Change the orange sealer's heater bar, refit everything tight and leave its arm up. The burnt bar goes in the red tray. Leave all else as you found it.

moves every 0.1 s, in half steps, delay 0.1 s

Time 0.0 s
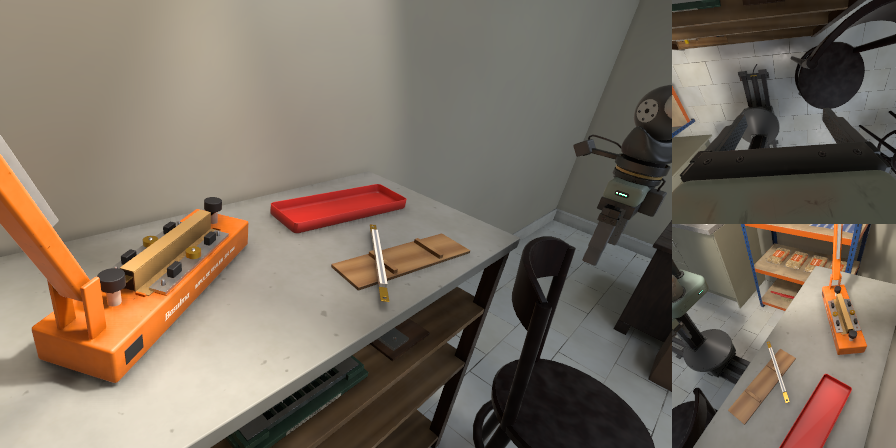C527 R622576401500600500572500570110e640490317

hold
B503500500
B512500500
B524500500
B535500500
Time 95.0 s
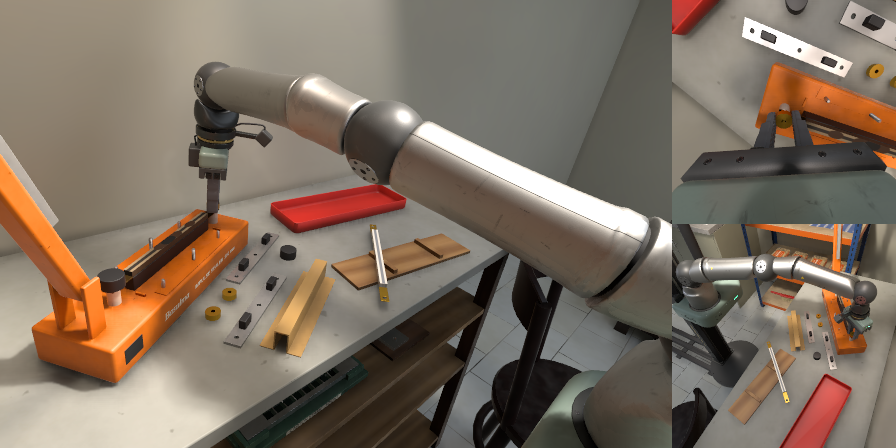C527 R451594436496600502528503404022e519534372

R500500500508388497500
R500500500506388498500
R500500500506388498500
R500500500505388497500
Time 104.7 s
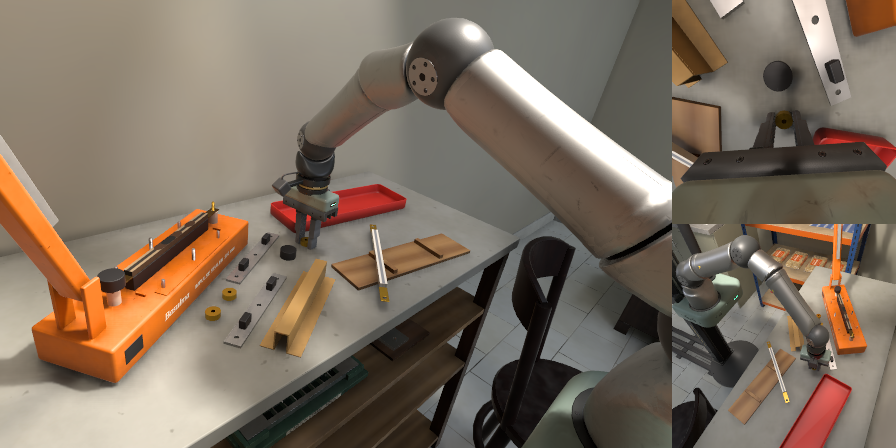C527 R498615448500600500420500560023e534511379

R500500500
hold
hold
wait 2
R500482500
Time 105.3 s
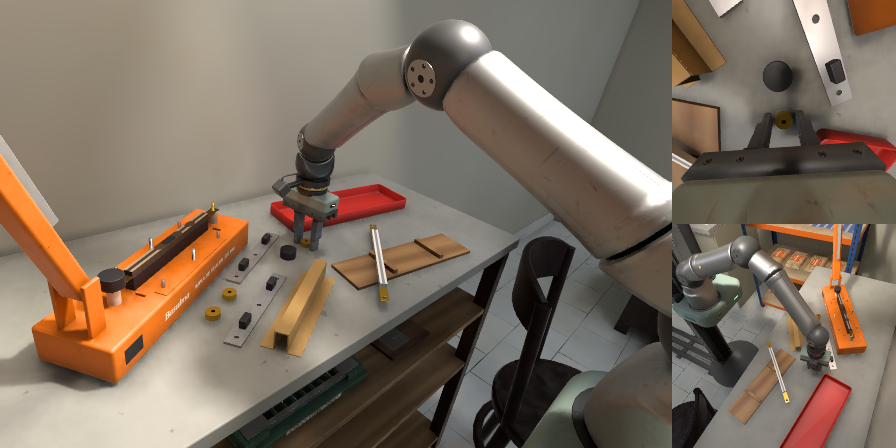C527 R498616448500600500420500560033e534511379

R497466495
R484462480500506500500
R467464459500514500510
R452466441500518500500
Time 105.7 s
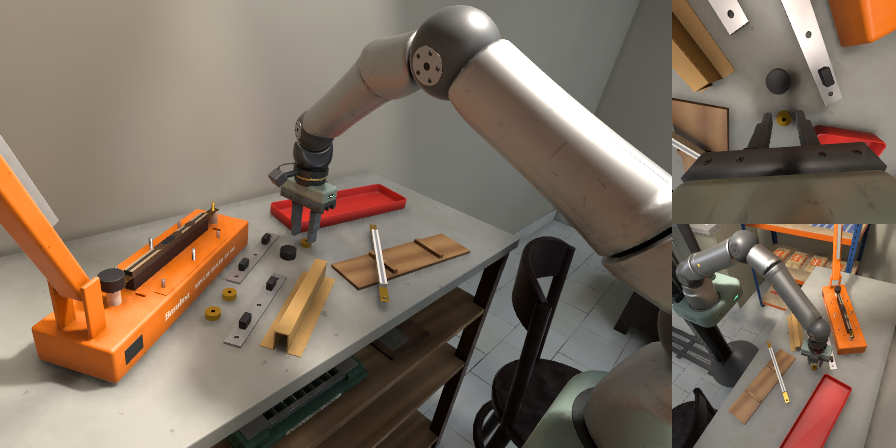C527 R497610446500600501421499561033e534507376

R441468427500518500500
R438472419499518498500e471482440
R438472419499520498500e473486439
R436474420500520500500e476488444
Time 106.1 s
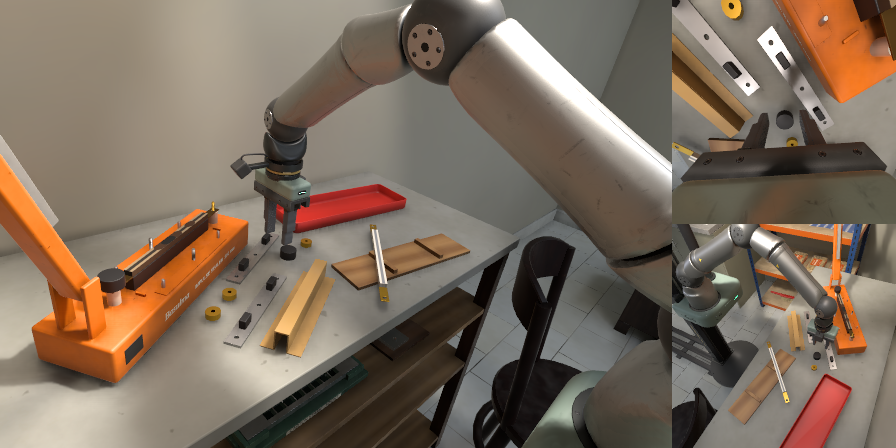C527 R484603431500600500430500572043e529502365

R436474420500520500500e479490444
R435474418500518500500e480492446
R436474420498518501500e481496447
R436472420498520501500
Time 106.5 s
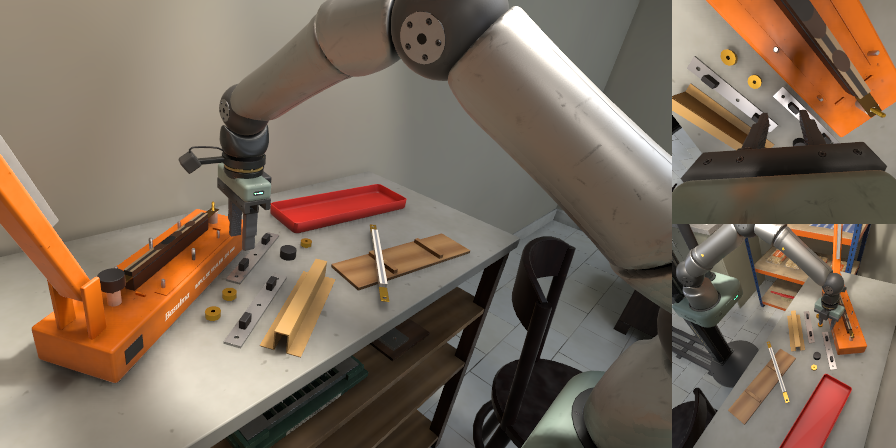C527 R470597413500600501442500581043e524499352

R436472420500520500500
R436474420500518500500
R436474420500518500500
R436474420500518500500
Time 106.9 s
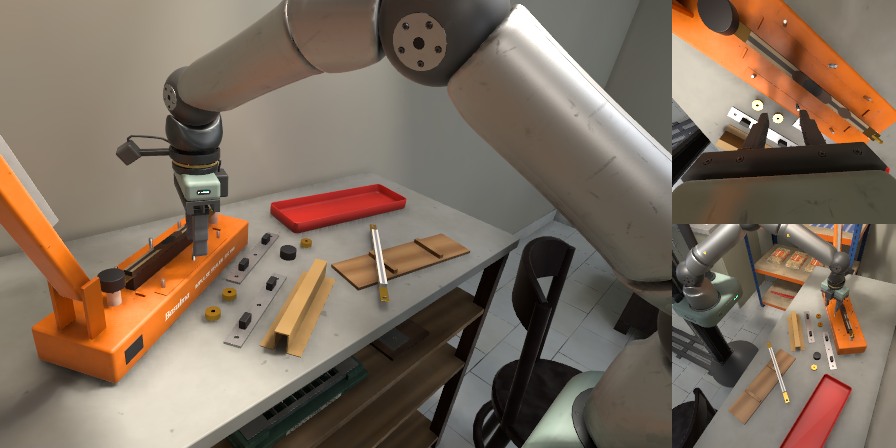C527 R454590393500600500456500590043e520500341

R436474420500520500500
R438478423500520500500e479524461
R442482426500518500500e476528465
R456494443498514501500e483524478
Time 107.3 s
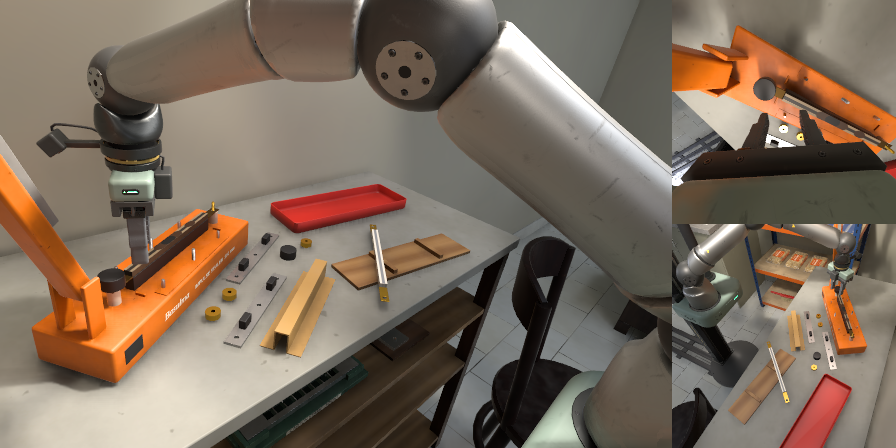C527 R439585375500600501470499596043e516503332

R472504466498512501500
R487506485
hold
R500500500500500500500
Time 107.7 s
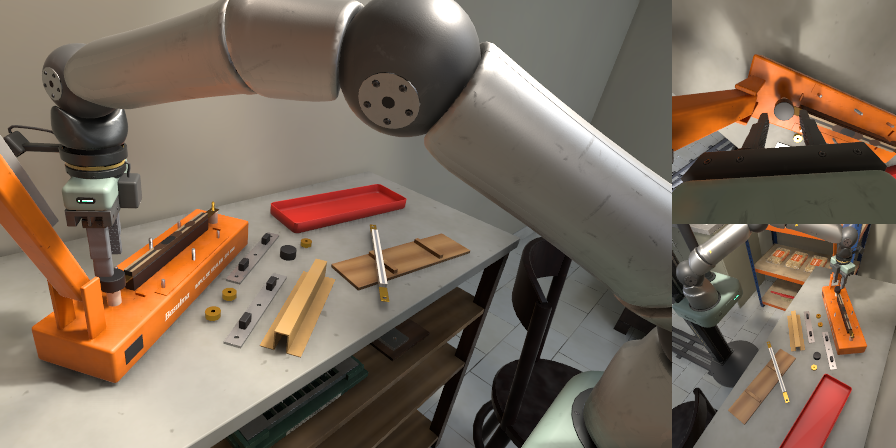C527 R434585368500600500477500597043e513508329

hold
hold
hold
R501516502
R501532502
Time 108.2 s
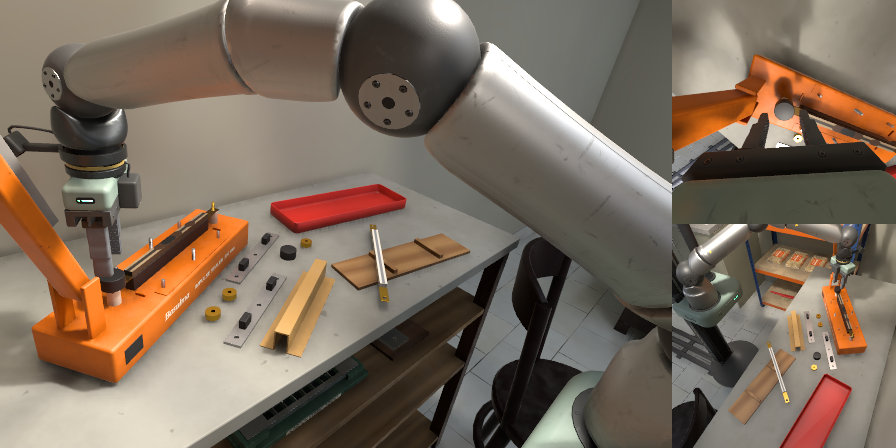C527 R434585368500600500477500597043e513508329

R498536501
R500528500
R500518500
hold
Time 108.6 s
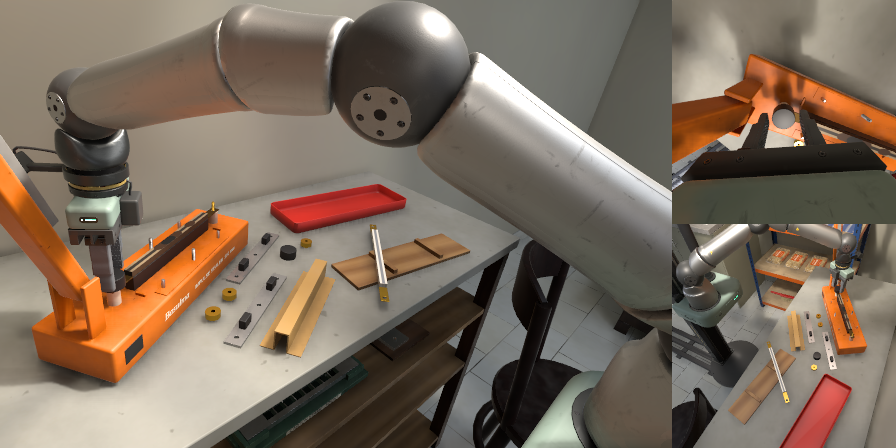C527 R434592369500600500477500597043e512510329

hold
R500498500500500500460
R500500500500500500460
R500500500500500500461
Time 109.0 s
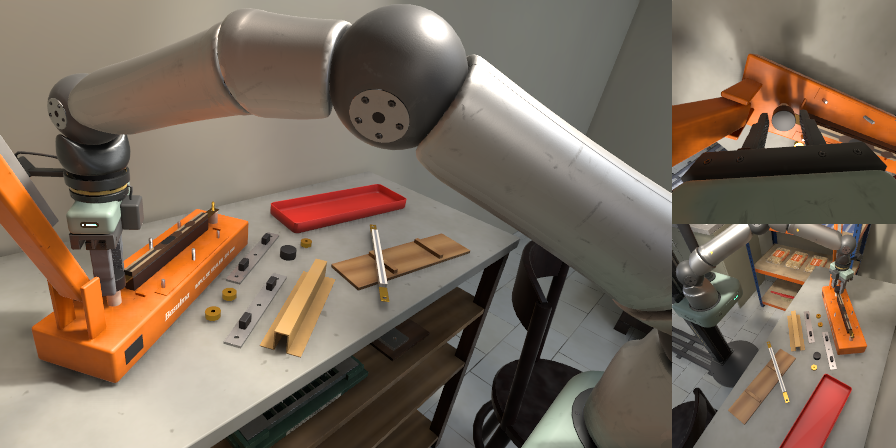C527 R434593369500600500477500597043e512511329

hold
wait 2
R500494500
R500490500
R500484500
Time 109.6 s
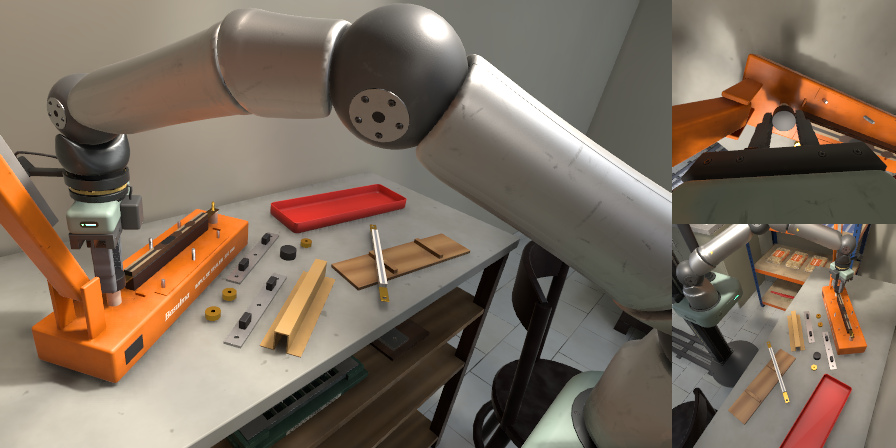C527 R434593369500600500477500597032e512510329

R500478500
R501482502
R500490500
hold
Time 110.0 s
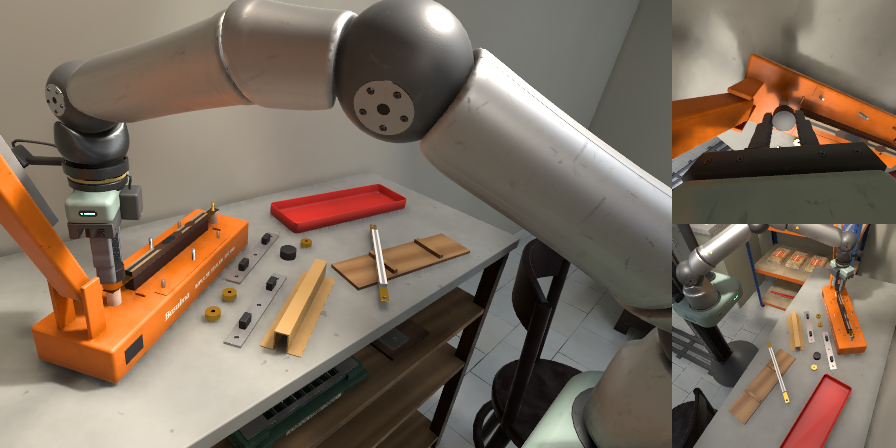C527 R434589369500600500477500597032e513509329

hold
hold
hold
R503486501500504500500
R509474499500510500500
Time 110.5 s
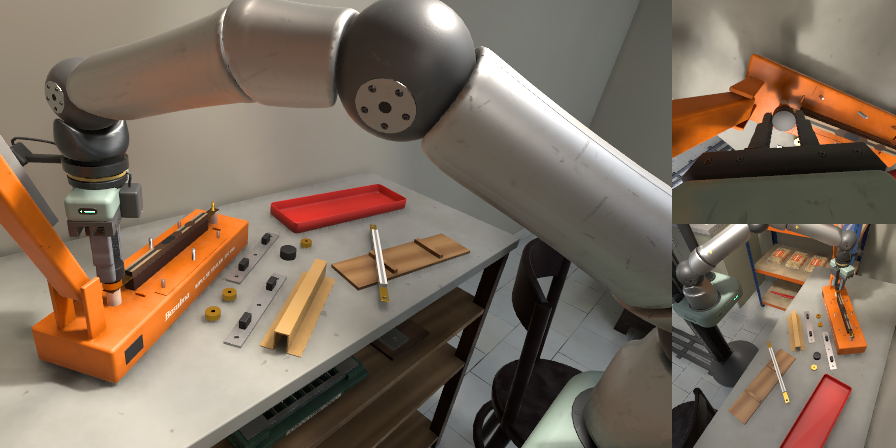C527 R434589369500600500477500597032e513509329

R528486491500520500500
R549512486500528500500
R564534483500530500500
R571550481500532500500e521466459
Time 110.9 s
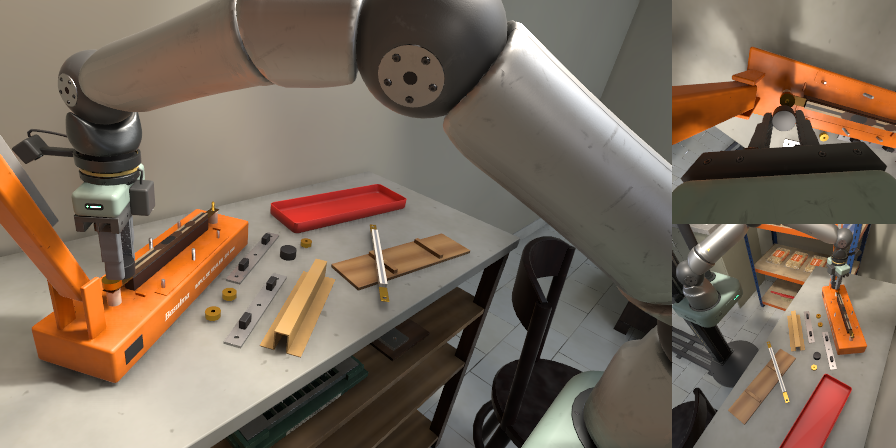C527 R440587367500600500491500600032e516502325

R573558479500532500500
R573560479502530499500
R570560482501530497500
R563560482499528498500
